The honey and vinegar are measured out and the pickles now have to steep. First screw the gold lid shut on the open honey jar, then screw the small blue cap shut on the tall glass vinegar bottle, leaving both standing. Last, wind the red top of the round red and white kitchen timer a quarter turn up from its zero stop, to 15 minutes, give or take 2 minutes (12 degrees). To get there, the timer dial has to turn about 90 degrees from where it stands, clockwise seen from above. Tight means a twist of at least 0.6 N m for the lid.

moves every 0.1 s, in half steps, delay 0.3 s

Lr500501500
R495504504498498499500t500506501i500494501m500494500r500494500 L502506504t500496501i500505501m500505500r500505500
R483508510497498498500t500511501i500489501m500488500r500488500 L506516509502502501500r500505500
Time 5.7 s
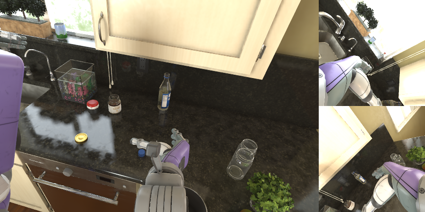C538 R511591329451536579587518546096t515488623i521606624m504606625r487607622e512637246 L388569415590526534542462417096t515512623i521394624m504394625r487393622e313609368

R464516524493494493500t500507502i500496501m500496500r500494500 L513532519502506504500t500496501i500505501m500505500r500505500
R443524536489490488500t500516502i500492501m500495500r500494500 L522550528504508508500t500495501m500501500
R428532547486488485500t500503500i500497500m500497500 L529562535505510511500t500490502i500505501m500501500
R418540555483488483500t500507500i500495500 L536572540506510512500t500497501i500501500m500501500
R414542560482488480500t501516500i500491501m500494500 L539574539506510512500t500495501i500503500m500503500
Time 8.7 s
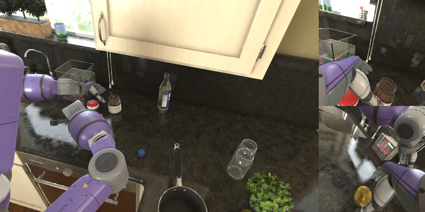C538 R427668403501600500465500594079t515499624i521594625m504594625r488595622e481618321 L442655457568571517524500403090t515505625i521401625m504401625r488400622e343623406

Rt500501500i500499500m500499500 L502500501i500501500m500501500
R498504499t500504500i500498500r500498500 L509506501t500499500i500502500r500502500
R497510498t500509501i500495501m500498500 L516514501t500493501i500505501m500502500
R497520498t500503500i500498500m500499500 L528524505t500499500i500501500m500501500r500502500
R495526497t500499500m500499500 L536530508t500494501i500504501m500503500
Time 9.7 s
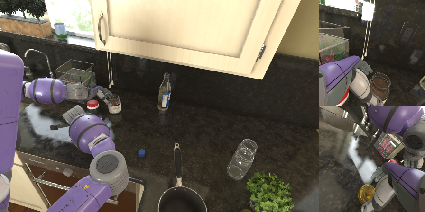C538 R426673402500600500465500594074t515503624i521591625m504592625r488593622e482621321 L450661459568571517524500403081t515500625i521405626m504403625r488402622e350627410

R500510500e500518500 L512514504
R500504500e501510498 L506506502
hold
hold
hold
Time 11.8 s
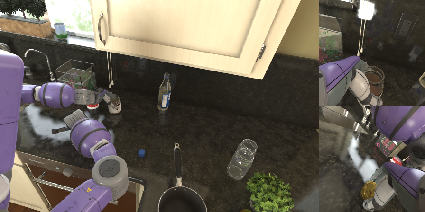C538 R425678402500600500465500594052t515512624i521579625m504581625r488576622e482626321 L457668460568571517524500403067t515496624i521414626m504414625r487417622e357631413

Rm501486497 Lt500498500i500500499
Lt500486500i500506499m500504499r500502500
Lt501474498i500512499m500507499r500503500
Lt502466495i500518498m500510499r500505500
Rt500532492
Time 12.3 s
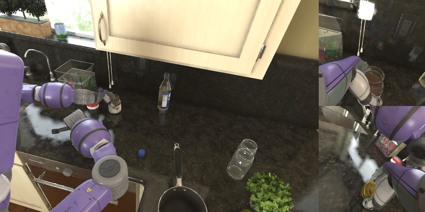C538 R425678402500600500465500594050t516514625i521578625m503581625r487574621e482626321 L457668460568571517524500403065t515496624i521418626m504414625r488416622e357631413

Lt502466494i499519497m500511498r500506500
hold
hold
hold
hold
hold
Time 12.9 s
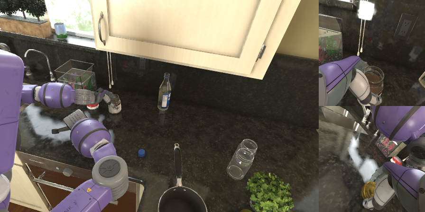C538 R425678402500600500465500594050t516514625i521578625m504581625r487574621e482626321 L457668460568571517524500403060t516492624i521419625m504416625r487417622e357631413

hold
R500496500 L500498500
R500488500 L500494500
R501478498 L501488498t500467494r501506499
R511464495t499532492 L505482489500504500500
R522456489501504498500 L513478478500510500500
R541452480500508500500 L521474459500518500500
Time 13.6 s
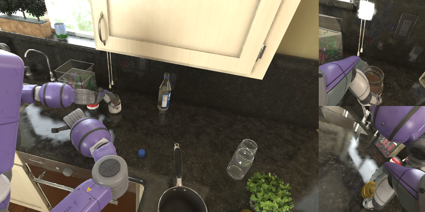C538 R426676402500600500465500594050t516514624i521578625m504581625r487574621e482626321 L457668460568572517524500403060t516492624i521419625m504416625r487417622e357631413

R558448472500510500500 L531476441500526500500
R570450466500512500500e547460450 L539480430500532500500
R578452462500514500500e544448443 L546482420500536500500e509496504
R582454459500514500500e543458442 L548484414498538499500
R579456460500514500500e541470438 L546486413498538499500
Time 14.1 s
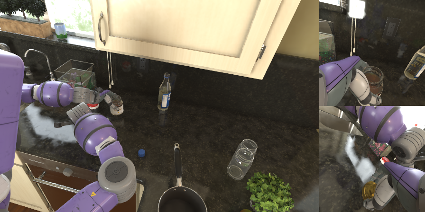C538 R436664397500600500471500596051t514513624i521578625m504581625r487574621e488619316 L463663450569572507509500400060t515492624i521419625m504416625r487417622e357631413

R580460458499514502500 L547492411500538500500
R579464460497512500500 L546492413500538500500
R581464461498514499500 L546488413500538500500
R579470460500514500500e528498442 L546494413500538500500
R580472458500514500500e527508443 L547494411500538500500
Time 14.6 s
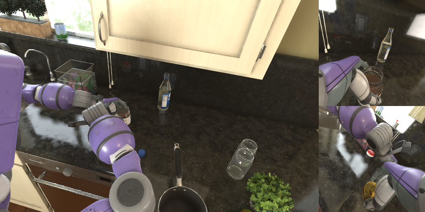C538 R458652386500600501484499599051t514513624i521578625m504581625r487574621e500610299 L476660425568572482474500403060t515492624i521419625m504416625r487417622e361631415

R581476461498514499500e522504447 L549496412500536500500
R582480462498514499500t502532492e518496447 L549500412500536500500
R582484462500514500500 L549506412498538499500
R578488464500514500500 L549506415500536500500
R577490466500512500500 L549508415500536500500e569510499
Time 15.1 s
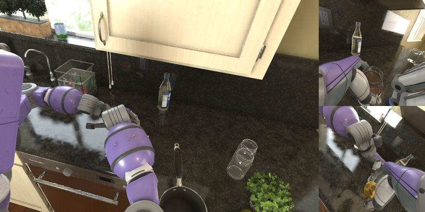C538 R480644376500600500497500600051t514513624i521577625m504581625r487574621e507609284 L489659401557572460442500418060t514492624i521419625m504416625r487417622e372634417

R575494469500512500500 L551510416500536500500e574508495
R568496472498512499500 L553512417500536500500e576510492
R554500479498510499500 L548516424500532500500e568512489
R541500487500506500500 L540520435500528500500e561512486
R525502493500504500500 L530518453498520499500e545510488
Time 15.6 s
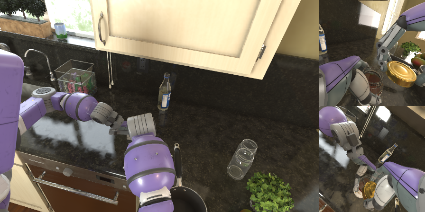C538 R501642366500600501509499600051t514513624i521578625m504581625r487574621e511610271 L502662376540572443418500443060t514492624i521419625m504416625r487417622e391637417

R512504496 L521518470500512500500
R504504498 L509512487500506500500
L500508497t503466494
L499504502
hold
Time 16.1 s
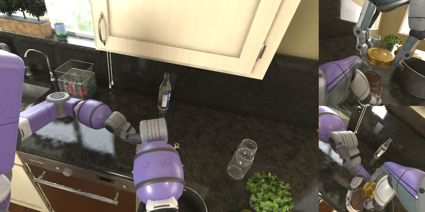C538 R509642363500600500514500599051t514513624i521578625m504581625r487574621e512611267 L511668362527572436408500461060t514492624i521419625m504416625r487417622e406640414

hold
L500502500t501474497i499514498m501508499r501504500
Rt503532492 Lt500491500i500505500m500503500r500501500
Lt500501500i500499500m500499500r500499500
Lt500501500i500499500r500499500
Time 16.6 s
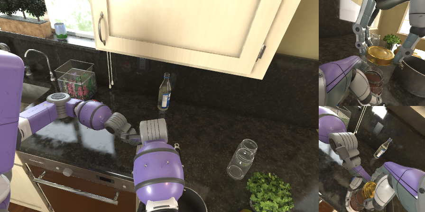C538 R509643363500600500513500599051t514513624i521578625m504581625r487574621e512611267 L511668362527572436408500461060t516493624i521419625m504416625r487417621e406641414

Lt500501500i500498500m500498500r500498500
Lt500501500i500498500m500497500r500497500
Lt500504500i500493500m500494500r500494500
Lt499505500i500491500m500494500r500493500
Lt499503500m500496500
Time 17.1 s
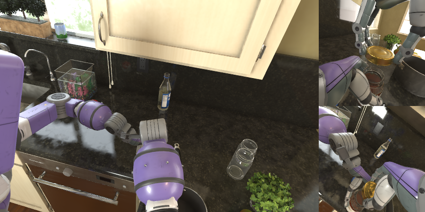C538 R509643363500600500513500599050t516513624i521578625m504581625r487574621e512611267 L511669362527572436408500461065t516496624i521417625m504414625r487415621e406641414

Lt499500500
hold
Rt500532493
Lt500499500
L499502502497500498500
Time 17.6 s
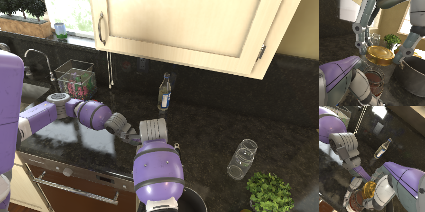C538 R509642363500600500513500599050t516513624i521578625m504581625r487574621e512611267 L511669362527572436408499461076t515499624i521408625m504408625r487408621e406641414

L499504502491500496500
L499508502481500492500
L499510502472500488500
L498512503472500488500
L498510503478500490500
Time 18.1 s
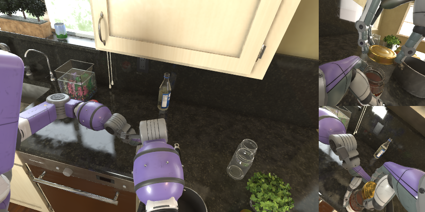C538 R509642363500600500513500599051t515513624i521577625m504580625r487574621e512611267 L511669362528569433408500461075t515499624i521408625m504408625r487408621e405642414

L499506502487498494500
hold
hold
hold
R500504500 Lt500496500i500505500m500505500r500505500
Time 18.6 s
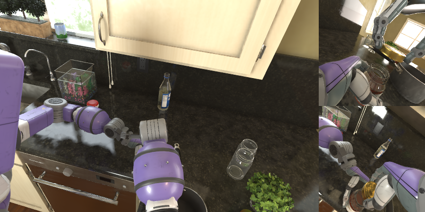C538 R509643363500600500513500599051t515513624i521577625m504580625r487574621e512611267 L511671362534552421408500461075t515498624i521408625m504408625r487408621e400648413

R500506500
R500510500 Lt500496500i500505500m500505500r500505500
R500512500 Lt500496500i500505500m500505500r500505500
R500514500 Lt500496500i500505500m500505500r500505500
R500514500 Lt500501500i500505500m500501500r500505500
R500514500 Lt500499500i499500500r501500500
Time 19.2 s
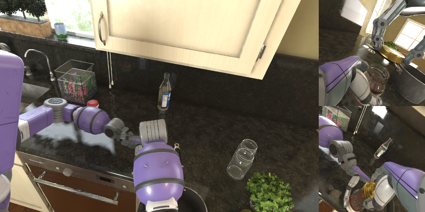C538 R509644363500600500513500599051t515513624i521577625m504580625r487574621e512612267 L511671362534551421408500460067t515495624i521413625m504413625r487413621e400648413

R500514500 L500500500t500487500i500505500m500503500r500501500
R500510500 Lt501474498i500511499m500507499r500503500
R501506498 Lt502466495i500517498m500510499r500504500
Lr500505500
R500502500 Lt502466494i499518497m501511498
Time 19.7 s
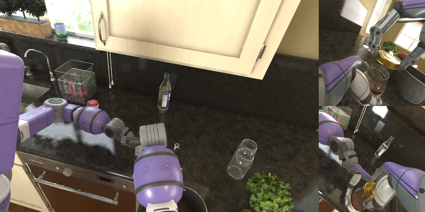C538 R509647364500600500513500599051t515513624i521577625m504580625r487574621e512614266 L511671362534551421408500460063t515494624i521417625m504415625r488415622e400648413

hold
Li499517498r501505500
R499502502497500500500
R497510508492500501500
R498518513486500502500
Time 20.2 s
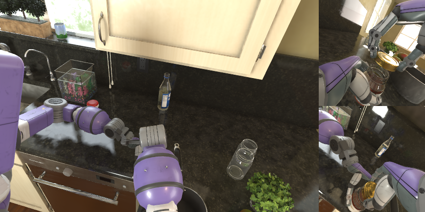C538 R509648363500600500513500599051t515513624i521577625m504580625r487574621e512614266 L511671362534551421408500460060t515492625i521418625m504415625r487416622e400648413

R500520514481500503500
R499518512479500502500
R500512507487500501500
R499508502496500499500
R501506496
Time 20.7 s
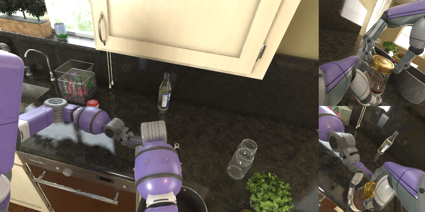C538 R509651365499600493513508599051t515513624i521577625m504580625r487574621e511614272 L511671362534552421408500460060t516492625i521418625m504416625r488416622e401648413

R499504492
R500500490
R499500492
R499502494508500499500 Lt500467494
R499504494516500499500
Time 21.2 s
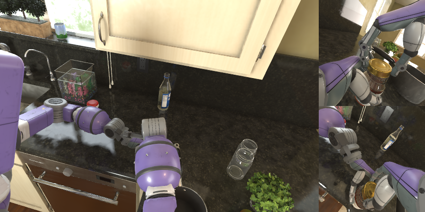C538 R509654365498599484513516598051t515513624i521577625m504580625r487574621e511614275 L511671362534552421408500460060t516492625i521418625m504416625r488416622e400648413

R499506494516500499500
R500508497516500499500
R500508500513500499500
R500510500508500499500
hold
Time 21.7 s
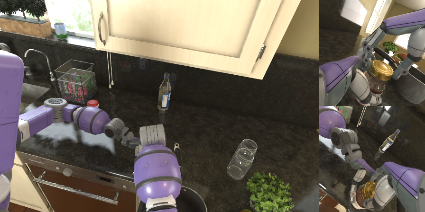C538 R508655363499600493514507599051t515513624i521577625m504580625r487574621e512616269 L511671362534552421408500460060t515492625i521419625m504416625r488416622e400648413

R500504500t502533492r501497500
hold
hold
R500504500500508500500
R502504501500520500500
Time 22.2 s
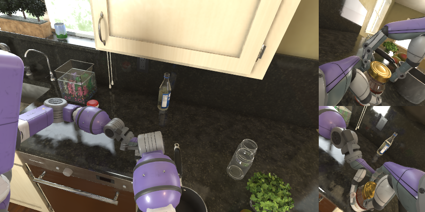C538 R508656364500600500514500599050t515513624i521577625m504580625r487574621e513618266 L511671362534552421408500460060t515492625i521419625m504416625r488416622e400648413

R502504501499538502500
R502504504499552502500e497478515 L500500500500498500500
R502504504500564500500 L500500500500496500500
R503504502498574499500
R505504503498576499500 L500500500499496502500
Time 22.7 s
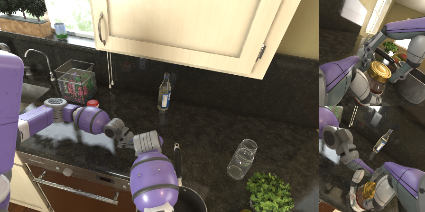C538 R508656364500600500529500596050t514513624i521577625m504580625r488574622e513617266 L511671362534552421408500460060t515492625i521419625m504416625r488416622e400648413

R505504503500578500500
R506504502500580500500 L499500502500496500500
R506504502498578499500t504533492i498482496r501496499 L499500502500496500500
R504504501498578499500 L499500502500496500500
R506504499498580499500e470488564 L499500502500496500500
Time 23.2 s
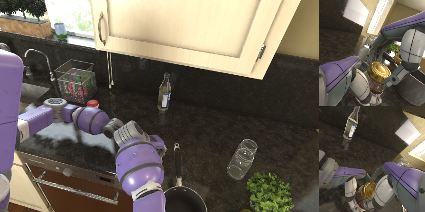C538 R509656365500600500582500558050t514513624i521577625m504580625r488574622e510611277 L511671362536552422409500458060t515492625i521418625m504415625r488416622e400648413

R506504499497576500500e460466565 L499500502500494500500
R504504498497578500500e451450561
R504504498498578499500e448458561 L499500502498496499500
R504504498498578499500e453484557 L499500502498496499500
R504504498500578500500t501533492e470526554 L500500500500496500500
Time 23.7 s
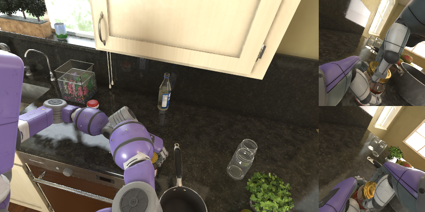C538 R511656365499600500599501490050t516513624i520577625m504580625r488573621e502606293 L511671362539552424411500455060t515492625i521418625m504415625r488416622e400650413

R502504497500576500500 L500500500500496500500
R503504495498570499500e462514547 L500500500500496500500
R502504497498562499500e454494541 L499500502500496500500
R501502498500544500500e466496532 Lt503467494m500511499r500505499
R501502498500526500500e478498521 L502500501500498500500
